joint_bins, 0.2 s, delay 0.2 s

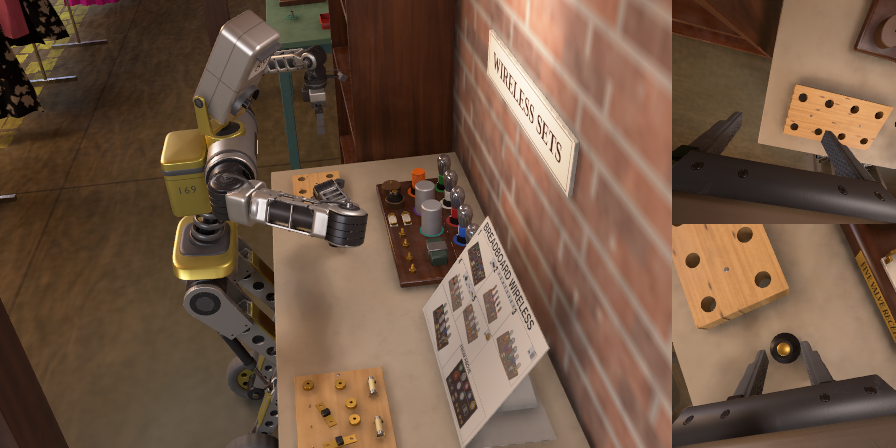R joints 89 34 -113 131 -116 51 -156, 294 -17 35, 7 40 -91, 99 -17 0, 46. L joints 108 93 -91 128 -80 104 -143, 290 370 192, 0 0 -100, 0 -100 0, 110. Torso joints 373. Base. Camera 241 -1636 1216, 3 82 -58, 99 -9 -7

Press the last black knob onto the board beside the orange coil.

127 127 128 128 127 128 129 106 128 128 128 128 128 128 128 255 128 128 128 128
